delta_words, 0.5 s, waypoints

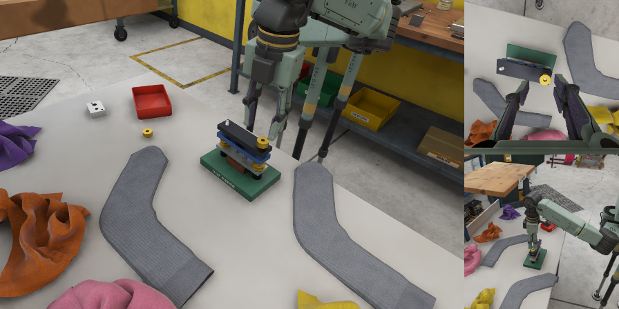R 81 315 460, -1 100 0, 85 1 -52, 46. Base. Camera 480, 5 66 75, 100 -7 0

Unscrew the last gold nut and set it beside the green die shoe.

R right 5 down 37 near 3 cw 11 B500500500
